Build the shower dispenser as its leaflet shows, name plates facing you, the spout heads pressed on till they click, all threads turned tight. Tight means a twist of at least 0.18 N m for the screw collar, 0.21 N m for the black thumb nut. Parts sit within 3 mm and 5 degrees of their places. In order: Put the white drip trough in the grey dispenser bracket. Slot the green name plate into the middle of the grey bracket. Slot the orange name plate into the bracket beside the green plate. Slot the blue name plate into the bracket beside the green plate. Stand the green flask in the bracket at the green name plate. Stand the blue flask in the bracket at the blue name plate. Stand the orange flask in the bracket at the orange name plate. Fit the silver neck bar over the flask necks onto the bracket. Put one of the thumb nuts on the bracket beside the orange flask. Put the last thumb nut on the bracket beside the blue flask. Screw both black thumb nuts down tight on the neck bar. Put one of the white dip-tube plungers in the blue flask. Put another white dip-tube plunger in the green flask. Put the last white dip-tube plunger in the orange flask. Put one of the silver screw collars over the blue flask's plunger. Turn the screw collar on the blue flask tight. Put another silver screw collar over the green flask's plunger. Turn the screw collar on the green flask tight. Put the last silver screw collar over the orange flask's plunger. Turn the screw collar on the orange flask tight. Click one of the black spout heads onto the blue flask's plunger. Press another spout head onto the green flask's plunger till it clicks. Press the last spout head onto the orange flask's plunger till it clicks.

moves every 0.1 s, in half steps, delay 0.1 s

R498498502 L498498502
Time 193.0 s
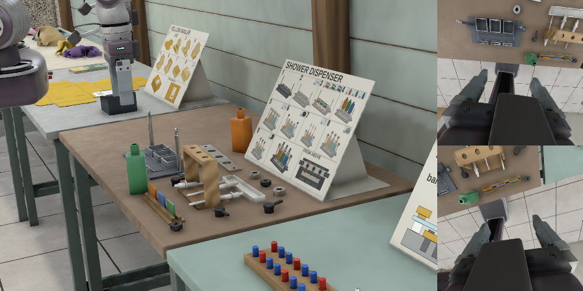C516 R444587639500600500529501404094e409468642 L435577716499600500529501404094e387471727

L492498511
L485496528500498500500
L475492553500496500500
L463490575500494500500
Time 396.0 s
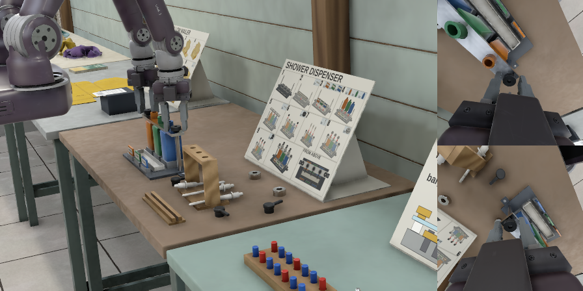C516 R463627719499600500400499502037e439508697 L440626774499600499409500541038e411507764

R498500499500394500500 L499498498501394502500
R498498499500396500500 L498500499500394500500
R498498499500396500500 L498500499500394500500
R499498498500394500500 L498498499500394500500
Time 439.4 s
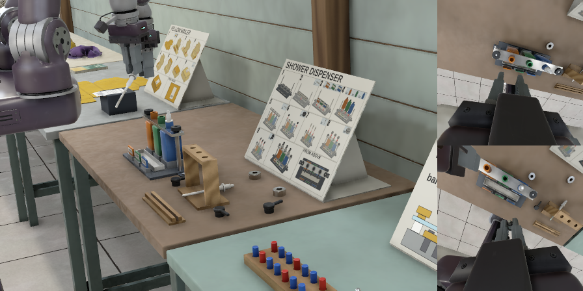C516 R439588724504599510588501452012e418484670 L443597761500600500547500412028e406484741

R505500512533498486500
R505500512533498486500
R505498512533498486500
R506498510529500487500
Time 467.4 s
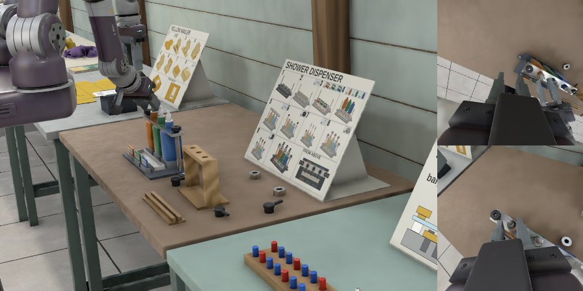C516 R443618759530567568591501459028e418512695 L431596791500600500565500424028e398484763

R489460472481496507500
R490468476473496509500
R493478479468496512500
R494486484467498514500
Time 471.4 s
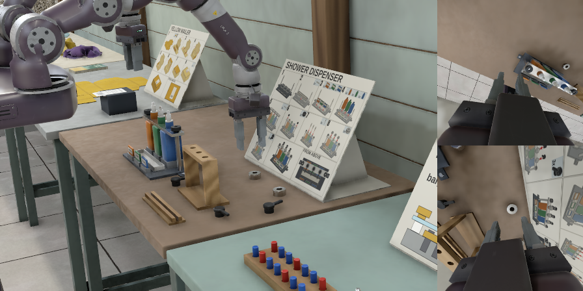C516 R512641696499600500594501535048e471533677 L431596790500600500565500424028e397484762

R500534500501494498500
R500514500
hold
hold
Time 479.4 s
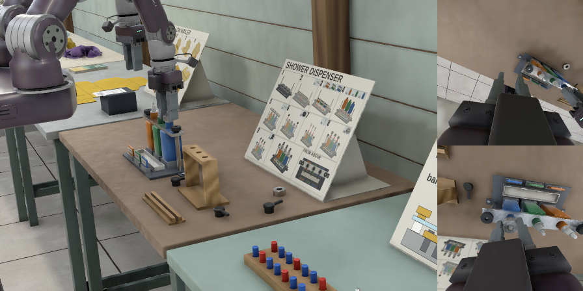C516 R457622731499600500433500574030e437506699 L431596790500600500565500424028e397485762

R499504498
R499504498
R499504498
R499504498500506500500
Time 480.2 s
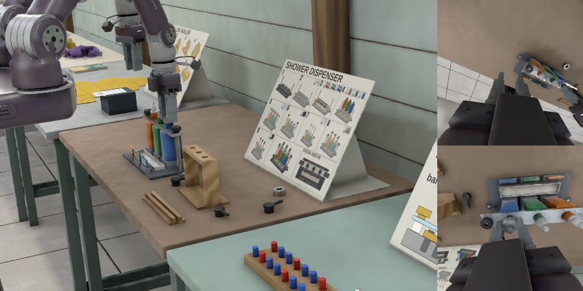C516 R457624731499600500467500594030e437507700 L431596790500600500565500424028e397485762

R499502496499608502500
R499502496499606502500
R499502496500606500500
R499502498500606500500
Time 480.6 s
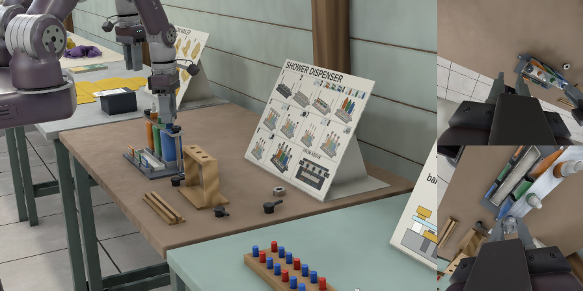C516 R457624731499600500544500590030e437507700 L431596791500600500565500424028e397485762

R499502498500606500500
R499502498500606500500
R499500498499606502500
R499500498499604502500
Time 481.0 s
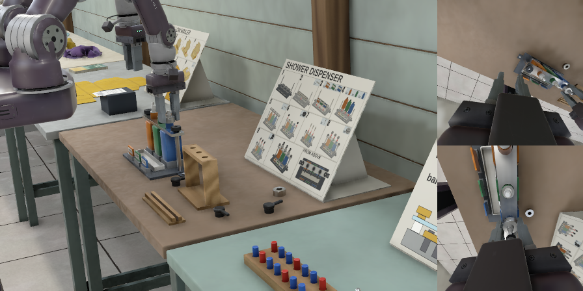C516 R457624731499600500594500533030e437507700 L431596790500600500565500424028e397485762

R499500498500606500500
R499500498500606500500
R499500498499604502500
R499500498500606500500
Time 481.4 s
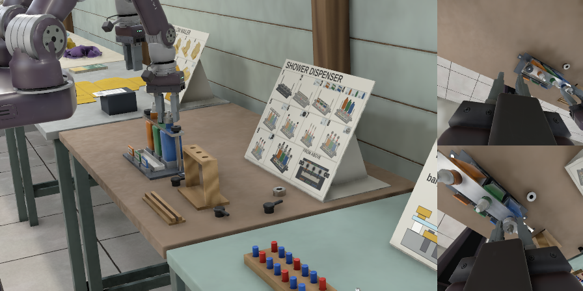C516 R457624731500600500590500457030e437507700 L431596790500600500565500424028e397485762

R499500498500604500500
R499500498500606500500
R499500498500606500500
R499500498502604501500
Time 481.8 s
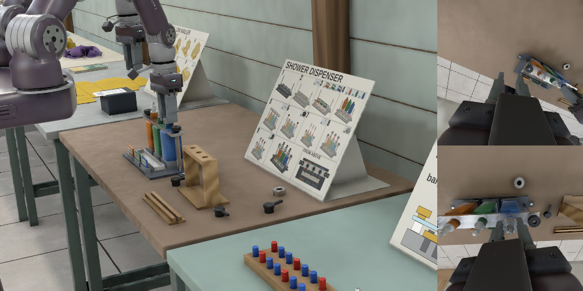C516 R457624731500600500543500410030e437507700 L431596791500600500565500424028e397485762

R499500498500606500500
R499500498500606500500
R499500498500604500500
R501500498500606500500
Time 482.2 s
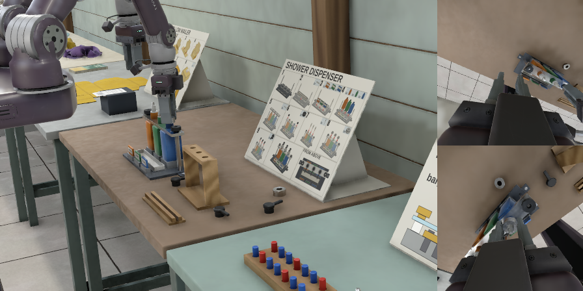C516 R457624731499600500467500406030e437507700 L431596790500600500565500424028e397485762

R501500498500604500500
R501500498500604500500
R501500498500606500500
R501500498500606500500
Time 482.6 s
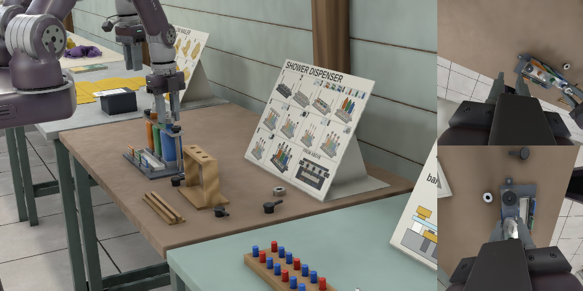C516 R457624731499600500406499466030e437508700 L431596790500600500565500424028e397485762

R501500498500604500500
R501500496500598500512
R499500496500562500500
R499498498500522500500
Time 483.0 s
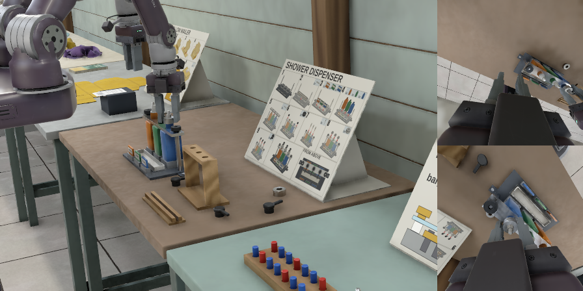C516 R458624731499600500405499531043e437508699 L431596790500600500565500424028e397485762

R499498498500504500500
R499498498500492500500
R499498498500452500500
R499498498502412501500e505496505 Le502502501
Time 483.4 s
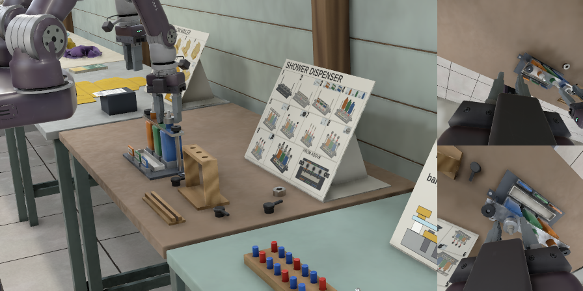C516 R458624731499600500408499538042e437508699 L431596790500600500565500424028e397485762

R499498498502392501500
R499500498500388500500
R499498498501386498500
R499498498502388501500
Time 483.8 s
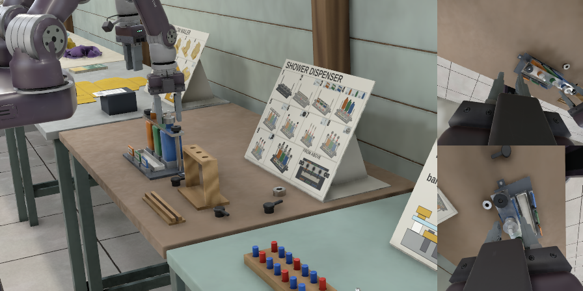C516 R457624731499600500406499467042e437507700 L431596791500600500565500424028e397485762

R499498498500388500500
R501498498500388500500
R499498498500386500500
R499498498500388500500
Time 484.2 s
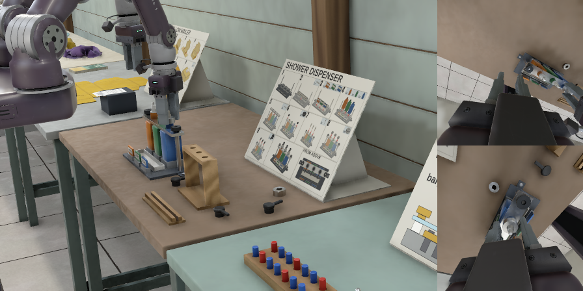C516 R457624731499600500471500404042e437507700 L431596790500600500565500424028e397485762

R499498498502388501500
R499500498502388501500
R499500496500388500500
R499498498500388500500
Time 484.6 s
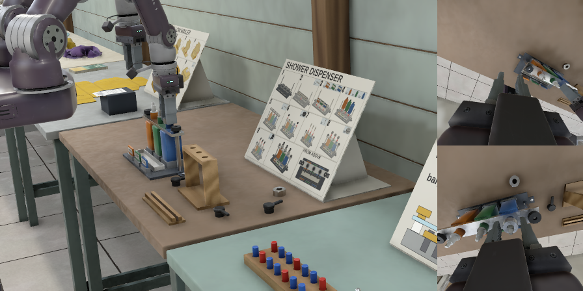C516 R457624731499600500552501414042e437507700 L431596790500600500565500424028e397485762

R501498498500388500500
R501498498501388498500
R499498498501388498500
R499498498500388500500
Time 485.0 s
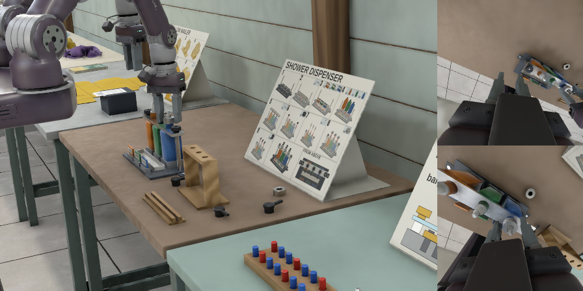C516 R458624731499600500598501481042e437507700 L431596791500600500565500424028e397485762

R499498498500388500500
R499498498500388500500
R499498498500388500500
R499498498500388500500
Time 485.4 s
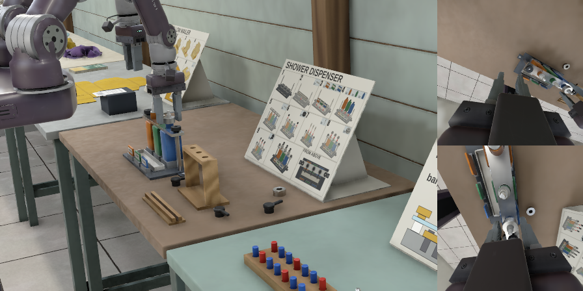C516 R457624731499600500580501560042e437508700 L431596790500600500565500424028e397485762

R499498498502388501500
R499498498502388501500
R501498496502386499500
R501498498501388498500
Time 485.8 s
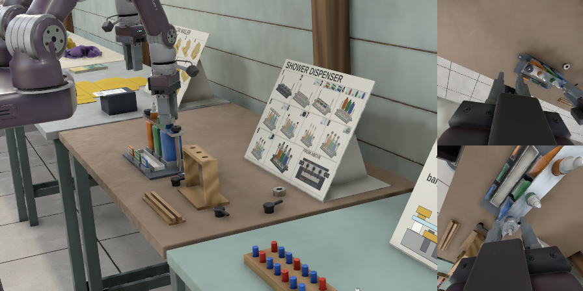C516 R457624731499600500509500600042e437507699 L431596790500600500565500424028e397485762

R499500498500388500500
R499500498500396500500
R499498498500434500500
hold
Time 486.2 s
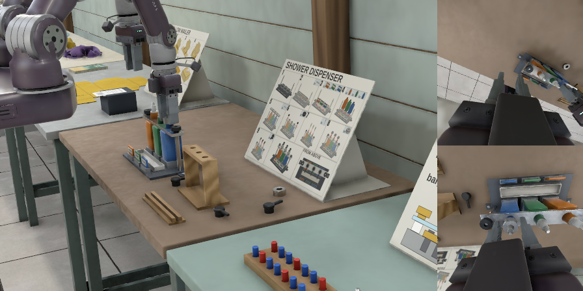C516 R458624731499600500437500578042e437508700 L431596791500600500565500424028e397485762

hold
R499498496502500501460
R499498496502500501460
R499500498500502500460
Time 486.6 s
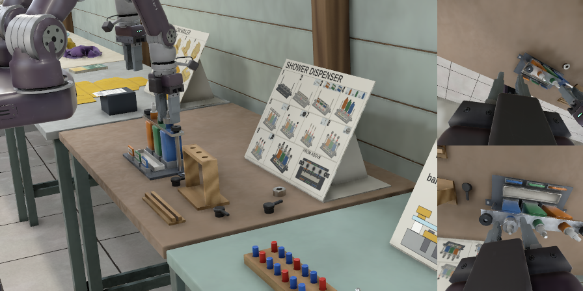C516 R457624731499600500434499575041e437508699 L431596791500600500565500424028e397485762

hold
hold
hold
R499500498500546500500
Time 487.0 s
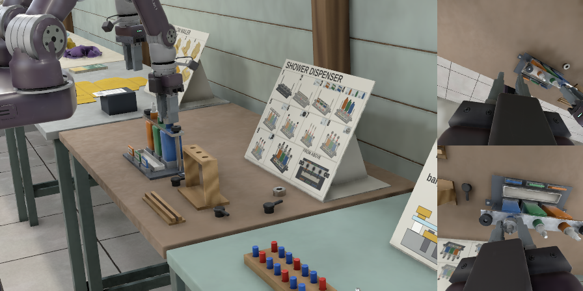C516 R457624731499600500434499575030e437508700 L431596790500600500565500424028e397485762

R499500498500592500500
R499500498500612500500
R499500498500614500500
R499500498500612500500
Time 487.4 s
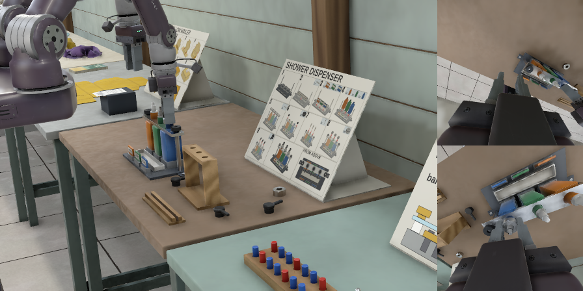C516 R457624731499600500503500600030e437508699 L431596791500600500565500424028e397485762

R499500498500612500500
R499500496500612500500
R499500496499612502500
R499500498499612502500
